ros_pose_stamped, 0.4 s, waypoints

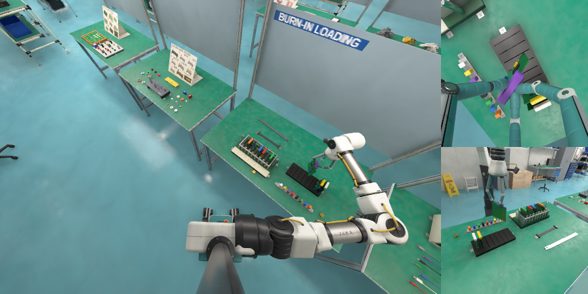R 427 -625 279, 0 -1 -100, -16 -99 1, 7, tips 0 -16 199, 2 5 199, -6 5 197. Base. Camera 39 -12 1197, 47 2 -88, 3 -100 -1
pose: {position: {x: 0.4274, y: -0.6254, z: 0.2789}, orientation: {x: 0.997, y: -0.080, z: 0.001, w: 0.003}}
gripper: {position: 0.0069}
thumb: {thumb_x: 0.0000, thumb_y: -0.0159, thumb_z: 0.1988}
index: {index_x: 0.0022, index_y: 0.0051, index_z: 0.1987}
middle: {middle_x: -0.0065, middle_y: 0.0048, middle_z: 0.1971}
base: {forward: 0.0000, left: 0.0000, turn_left: 0.000}

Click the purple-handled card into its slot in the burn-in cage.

pose: {position: {x: 0.5038, y: -0.5044, z: 0.2791}, orientation: {x: 0.958, y: 0.285, z: 0.001, w: 0.000}}
gripper: {position: 0.0191}
thumb: {thumb_x: 0.0000, thumb_y: 0.0072, thumb_z: 0.1900}
index: {index_x: -0.0173, index_y: -0.0172, index_z: 0.1857}
middle: {middle_x: 0.0120, middle_y: -0.0103, middle_z: 0.1871}
base: {forward: 0.0001, left: 0.0000, turn_left: 0.000}
